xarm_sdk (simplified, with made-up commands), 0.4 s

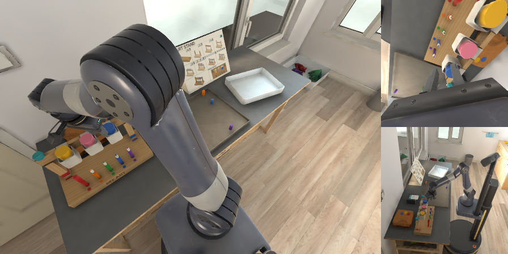R 475 224 285, 17 -11 -98, 63 77 2, 32. Base. Camera 4 116 784, 51 -31 -80, -52 -86 0
arm.set_servo_cartesian([474.5, 224.0, 285.1, 178.8, 11.7, 140.5])
arm.set_gripper_position(249)
base.move(0.0, 0.0, 0.0)

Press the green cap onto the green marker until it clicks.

arm.set_servo_cartesian([499.2, 107.3, 285.8, 178.2, 14.1, 137.1])
base.move(0.0, -0.2, 0.0)
